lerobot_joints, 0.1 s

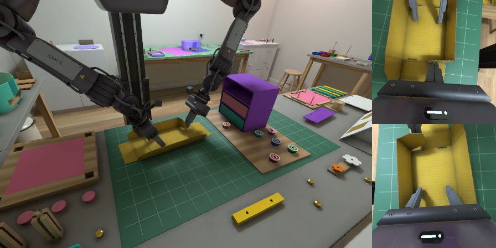R joints 28 34 -73 81 -41 -14 19, 364 -35 17, 1 50 -86, 100 -2 0, 60. L joints 53 46 -113 92 -21 -1 34, 336 111 28, 0 -51 -86, -100 0 0, 0. Torso joints 917. Base. Camera 871 -225 455, -70 44 -56, 50 87 5
{"right_j1.pos": 28.1, "right_j2.pos": 34.1, "right_j3.pos": -72.6, "right_j4.pos": 81.5, "right_j5.pos": -40.8, "right_j6.pos": -14.3, "right_j7.pos": 19.2, "right_grip.pos": 55, "left_j1.pos": 53.5, "left_j2.pos": 46.5, "left_j3.pos": -112.7, "left_j4.pos": 92.1, "left_j5.pos": -21.1, "left_j6.pos": -1.3, "left_j7.pos": 34.3, "left_grip.pos": 0, "t1.pos": 916.8, "forward.pos": 0.0, "left.pos": 0.0, "turn_left.pos": 0.0}

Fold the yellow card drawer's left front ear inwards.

{"right_j1.pos": 27.9, "right_j2.pos": 33.6, "right_j3.pos": -73.0, "right_j4.pos": 80.6, "right_j5.pos": -40.1, "right_j6.pos": -14.5, "right_j7.pos": 18.7, "right_grip.pos": 55, "left_j1.pos": 52.8, "left_j2.pos": 42.4, "left_j3.pos": -111.2, "left_j4.pos": 91.5, "left_j5.pos": -22.2, "left_j6.pos": -4.1, "left_j7.pos": 36.5, "left_grip.pos": 5, "t1.pos": 916.2, "forward.pos": 0.0, "left.pos": 0.0, "turn_left.pos": 0.0}
